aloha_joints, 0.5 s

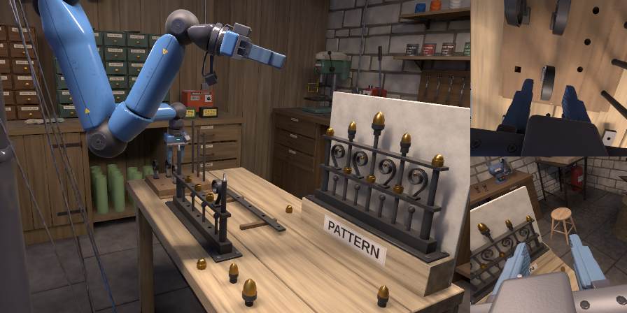R joints 34 9 141 0 -77 0, 490 -496 577, 79 -54 -29, -56 -83 0, 54. L joints 8 15 77 -10 -90 82, 521 313 143, 0 17 -99, 100 0 0, 40. Torso joints 831. Base. Camera 28 -1182 573, 45 85 -25, 89 -46 3
[0.134, 0.255, 1.337, -0.170, -1.571, 1.435, 0.42, 0.600, 0.163, 2.465, 0.003, -1.349, -0.004, 0.57, 0.831, 0.000, 0.000, 0.000]

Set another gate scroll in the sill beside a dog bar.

[0.133, 0.268, 1.221, -0.171, -1.468, 1.453, 0.42, 0.600, 0.162, 2.466, 0.003, -1.350, -0.004, 0.57, 0.831, 0.000, 0.000, 0.000]
